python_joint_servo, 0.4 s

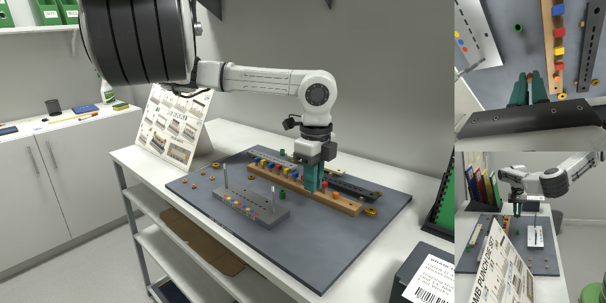R joints -58 77 103 115 -73 -84 31, 694 -8 86, 0 0 -100, 100 -1 0, 12. Torso joints 485. Base. Camera 169 -333 443, 58 71 -40, 75 -66 -7
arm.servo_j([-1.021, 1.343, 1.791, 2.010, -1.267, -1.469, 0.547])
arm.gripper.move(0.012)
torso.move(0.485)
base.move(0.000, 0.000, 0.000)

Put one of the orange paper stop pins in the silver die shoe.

arm.servo_j([-1.278, 1.386, 1.889, 2.151, -1.240, -1.413, 0.648])
arm.gripper.move(0.000)
